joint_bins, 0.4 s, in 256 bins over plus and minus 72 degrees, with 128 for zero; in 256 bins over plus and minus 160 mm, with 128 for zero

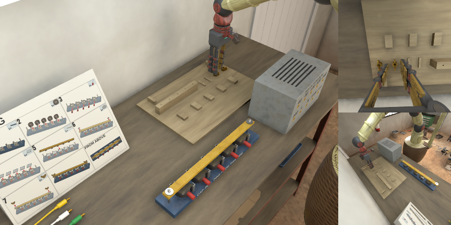R joints -3 37 22 64 0 56 -7, 754 37 908, 1 0 -100, -16 99 0, 36. Torso joints 190. Base. Camera -99 910 1740, 60 -44 -67, -59 -81 0

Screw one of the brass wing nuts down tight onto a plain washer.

128 130 129 128 128 126 128 52 128 128 128 128
